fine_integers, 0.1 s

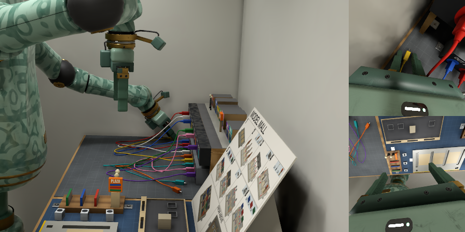R 325 -177 299, 0 0 -100, 0 -100 0, 110. L 584 539 18, 63 18 -76, 26 -97 -1, 26. Base. Camera 222 -1349 539, 19 96 -23, 98 -18 3
32483,-17711,29889,-31413,-6,26,11000,58376,53861,1767,-28319,-3721,-10470,2598,0,0,0

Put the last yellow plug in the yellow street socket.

32459,-17720,29893,-31412,-5,22,11000,58341,53839,1566,-28310,-3728,-10479,2599,1,0,0
